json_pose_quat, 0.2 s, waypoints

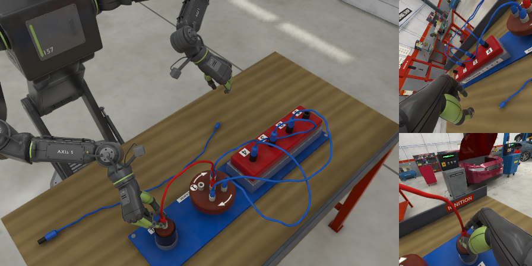R 723 -88 137, 53 47 -71, 67 -74 1, 1, tips 15 36 123, 16 59 125, 7 44 66, -10 41 58, -21 39 53. L 502 334 204, -12 31 -94, -94 -34 1, 16, tips 15 -25 125, 15 -69 125, 6 -43 74, -10 -41 66, -22 -40 59. Base. Camera 1119 -314 1004, -49 44 -76, 67 75 0
{"right": {"position": [0.723, -0.088, 0.137], "rotation": [0.133, -0.862, -0.332, -0.358], "gripper": 0.001, "thumb": [0.015, 0.036, 0.123], "index": [0.016, 0.059, 0.125], "middle": [0.007, 0.044, 0.066], "ring": [-0.010, 0.041, 0.058], "little": [-0.021, 0.039, 0.053]}, "left": {"position": [0.502, 0.334, 0.204], "rotation": [0.095, -0.805, 0.568, 0.142], "gripper": 0.016, "thumb": [0.015, -0.025, 0.125], "index": [0.015, -0.069, 0.125], "middle": [0.006, -0.043, 0.074], "ring": [-0.010, -0.041, 0.066], "little": [-0.022, -0.040, 0.059]}, "base": [0.000, 0.000, 0.000]}

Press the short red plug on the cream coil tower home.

{"right": {"position": [0.723, -0.089, 0.137], "rotation": [0.133, -0.862, -0.333, -0.358], "gripper": 0.000, "thumb": [0.021, 0.077, 0.099], "index": [0.026, 0.016, 0.097], "middle": [0.007, 0.044, 0.064], "ring": [-0.010, 0.041, 0.057], "little": [-0.021, 0.040, 0.052]}, "left": {"thumb": [0.015, -0.025, 0.124], "index": [0.015, -0.068, 0.125]}}
